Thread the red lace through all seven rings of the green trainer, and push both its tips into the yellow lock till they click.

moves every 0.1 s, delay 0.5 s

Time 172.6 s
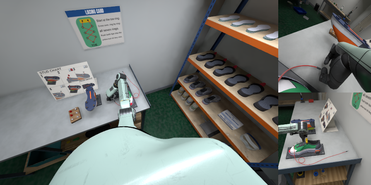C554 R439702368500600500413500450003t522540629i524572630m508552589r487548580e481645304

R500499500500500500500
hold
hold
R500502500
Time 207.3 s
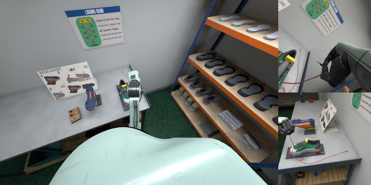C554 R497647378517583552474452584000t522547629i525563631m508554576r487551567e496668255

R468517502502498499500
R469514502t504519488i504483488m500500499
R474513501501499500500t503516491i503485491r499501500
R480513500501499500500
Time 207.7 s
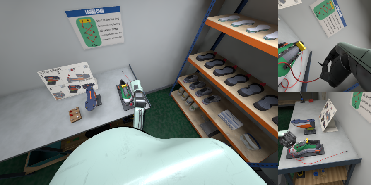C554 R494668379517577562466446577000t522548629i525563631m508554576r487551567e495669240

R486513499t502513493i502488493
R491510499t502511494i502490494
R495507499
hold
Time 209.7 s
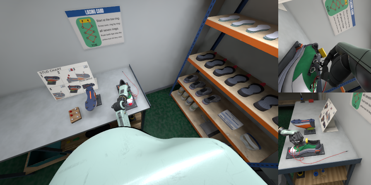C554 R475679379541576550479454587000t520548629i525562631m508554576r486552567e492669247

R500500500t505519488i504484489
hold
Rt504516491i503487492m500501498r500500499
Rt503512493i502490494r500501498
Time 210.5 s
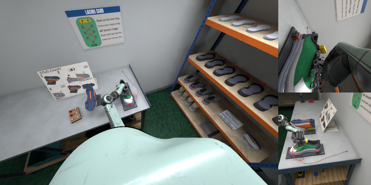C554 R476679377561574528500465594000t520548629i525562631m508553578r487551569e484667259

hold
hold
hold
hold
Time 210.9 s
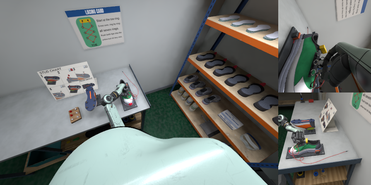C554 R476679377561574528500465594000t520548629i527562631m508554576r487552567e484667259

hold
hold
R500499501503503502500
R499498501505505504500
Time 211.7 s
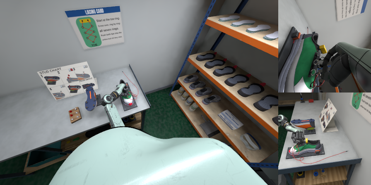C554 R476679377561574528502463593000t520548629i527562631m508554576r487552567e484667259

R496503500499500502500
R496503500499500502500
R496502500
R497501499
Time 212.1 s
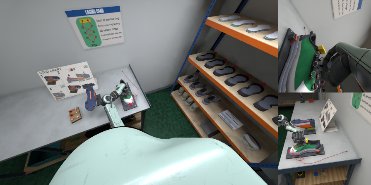C554 R475679377558576528507461592000t520548629i527562631m508554576r487552567e483666260

R497501499
R497501500
R497501500
R497501500
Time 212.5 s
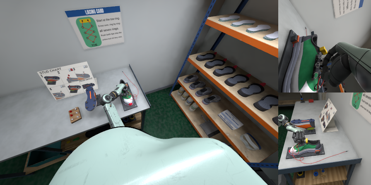C554 R473680377557578526508463592000t520548629i527562631m508554576r487552567e483666261

R497502500
R497502500
hold
R499500500
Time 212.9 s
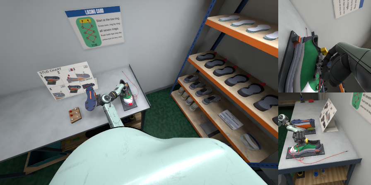C554 R472681377557578526508463592000t520548629i527562631m508554576r487552567e482666261

hold
hold
Rt504511494
Rt503506496i499495496m500499503r500498503
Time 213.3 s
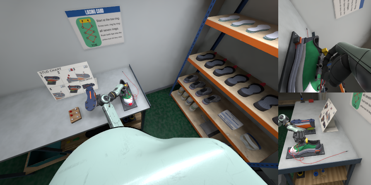C554 R470681377557578527508463592000t520548629i527561631m508554576r487552567e482666261

Rt503498498i499503499m500499507r500496508
Rt503493500i499510500m500497510r500497511
Rt503492500i498511501m500499509r500499509
R500500499t502493500i498508501m500500507r500500505
Rt501496500
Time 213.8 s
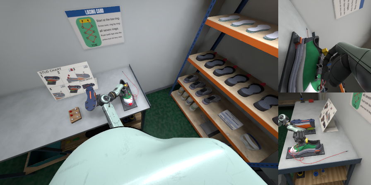C554 R470681377557578526508463592000t519548629i527562631m508554577r487552568e482666261

Rt500499500i499500500
Rt499501500i500499500
hold
R501499500
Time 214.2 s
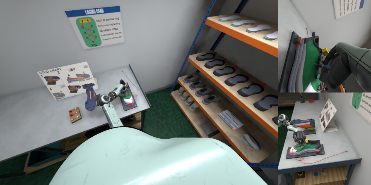C554 R470681377557578526508463592003t522540629i524572631m508552588r487549579e482666261

R501499499
R499498498
R495492497501498501500
R492488496501495502500
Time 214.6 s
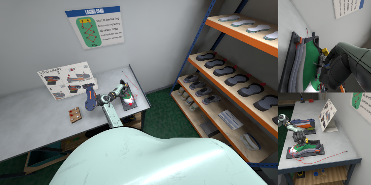C554 R470681377557578526508463592003t522540628i524572631m508552590r487548580e482666261

R495492497502491504500
R500497500503487506500
R504500501504485507500
R504500501505484507500
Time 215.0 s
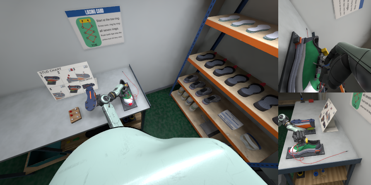C554 R470679376556578528507462592003t522540628i524572631m508552590r487548580e482666260

R503501501505484507500
R503501501505484507500
R503501501504484507500
R503501501504485507500
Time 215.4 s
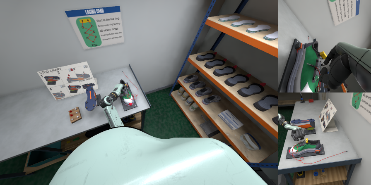C554 R468678376544581539494459591003t522540628i524572631m508552590r487548580e488668253

R504500501504486506500
R503500501504487506500
R502501501503490505500
R502501501502493503500
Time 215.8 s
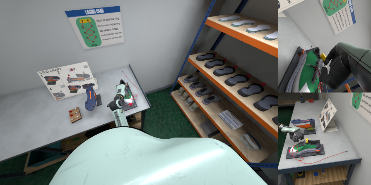C554 R469678377524581553477452585003t522540628i524572631m508552590r487548580e493669244

R501500501502496502500
hold
hold
R497501498499503497500
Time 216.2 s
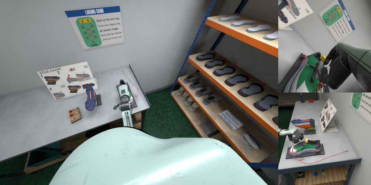C554 R469678378506580560466445576003t522540628i524572631m508552590r487548580e495669240

R494501498499506494500
R491501497499508493500
R491501497499509493500
R491501497499510492500
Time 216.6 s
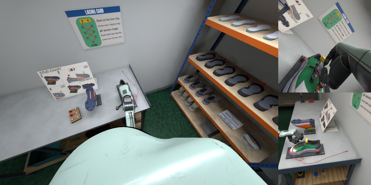C554 R469678378503579562464443574003t522540628i524572631m508552590r487548580e495669239

R490502497499511490500
R489503497499512489500
R488505497499512489500
R488505498499512490500
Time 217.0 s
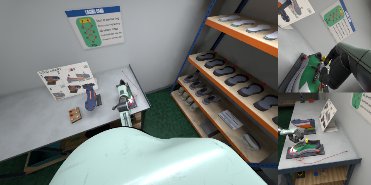C554 R467679377517579559468448579003t522540628i524572631m508552590r487548580e495669240

R490505498499510491500
R493503498499507493500
R496502498499504496500
R499501499
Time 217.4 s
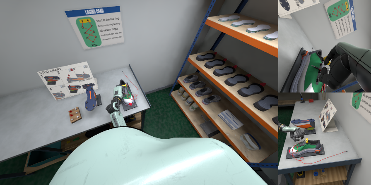C554 R463680375539575553475453585003t522540628i524572631m508552590r487548580e491669246

hold
hold
R504505503
R508510506
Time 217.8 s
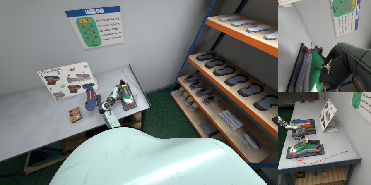C554 R460681374553571547480456588003t522540628i524572631m508552590r487548580e487668250

R508511506
R506508505
R504505502
hold
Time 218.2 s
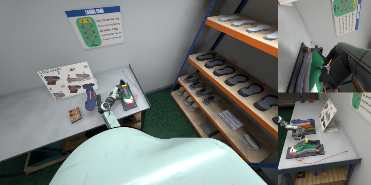C554 R461682375553571547480457588003t522540628i524572631m508552590r487548580e487668251

hold
hold
R500500501
R501501502
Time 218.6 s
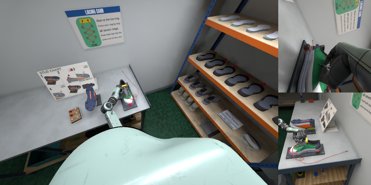C554 R464686377553571547480457588003t522540628i524572631m508552590r487548580e488668251

R501502502
R502503501
hold
R502503502t501500501
R500500501
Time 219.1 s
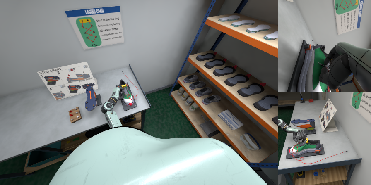C554 R464686377553571547480457588003t522540628i524572631m508552590r487548580e488668251

Rt501500502
hold
hold
hold
hold
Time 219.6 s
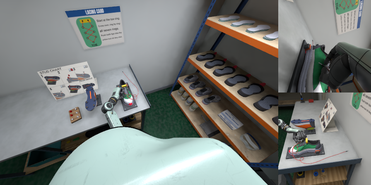C554 R464686377553571547480457588002t522541628i524572631m508552590r487548580e488668251

Rt500503500i500496500
R501502500t500505500i501495500
Ri501495500
R501501501t500503500i500495500
Rt500503500i500495500
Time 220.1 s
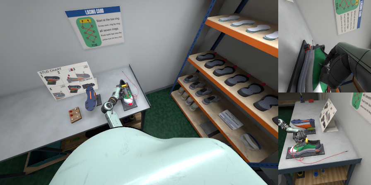C554 R464686377553571547480457588002t522541629i524572631m508552590r487548580e488668251

R501501501500501500500t500498500i500499500
Rt501502498i501497498m500500499r500500499
Rm500500497r500500498
Rt501504499i501496499r500500497
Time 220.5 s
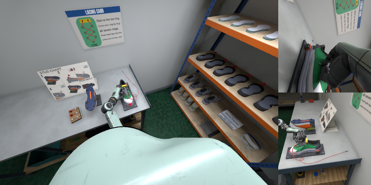C554 R464686377553571547480457588000t522545629i525567631m508552590r487548580e488668251

Rm500500498
Rm500500499
Ri500497498m500500499
hold
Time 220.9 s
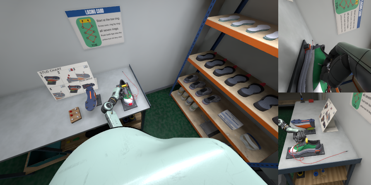C554 R464686377553571546481457588000t522545628i525565630m508552589r487548579e488668251

hold
hold
hold
hold
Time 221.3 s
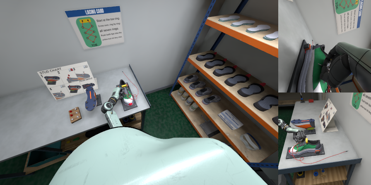C554 R464686377553571547481457588000t522545628i526565631m508552586r487548577e488668251

hold
hold
hold
Rt500502499i500498499
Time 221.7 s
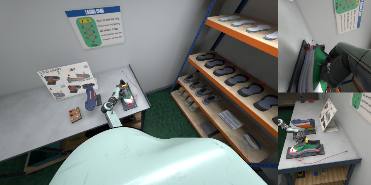C554 R464686377553571547481457588000t522546628i525565630m508552586r487548577e488668251

Rt500500499i500499500
Rt500499500i500501500
Rt500499500
Rt500499500i500502500
Rt500498500
Rt500494501i499506501
Rt500494501
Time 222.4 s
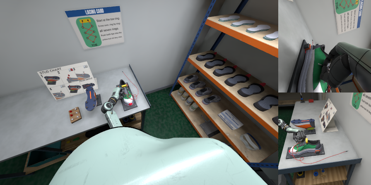C554 R464686377553571546481457588000t522545628i525565630m508552586r487548577e488668251

Rt501494501i499506501
hold
hold
Rt500498501
